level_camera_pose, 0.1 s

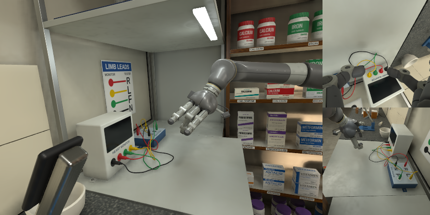R 71 222 621, -60 78 -18, -27 -41 -87, 49, tips 0 -37 159, 30 124 157, 0 35 161, -30 125 157. Base. Camera 352, -1 19 98, 100 6 0
R518556405440578482473459413049t500500500i500500500m500500500r500500500 B500500500

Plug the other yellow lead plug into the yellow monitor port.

done
